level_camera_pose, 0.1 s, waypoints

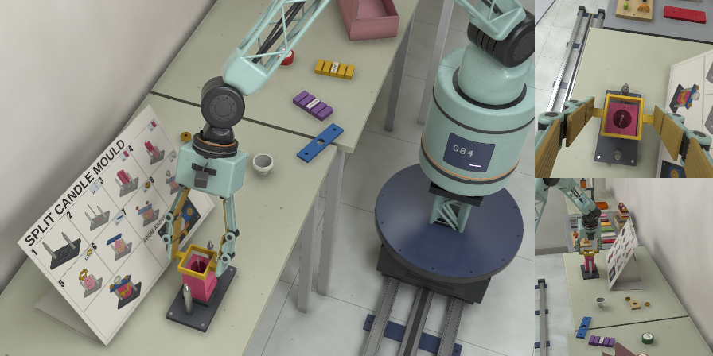R -147 1270 874, -18 87 -46, -93 1 37, 97. Base. Camera 1419, 0 76 65, 100 0 0
R463817468482587454407501537097 B500500500

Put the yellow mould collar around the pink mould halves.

R463819469482587454407501537090
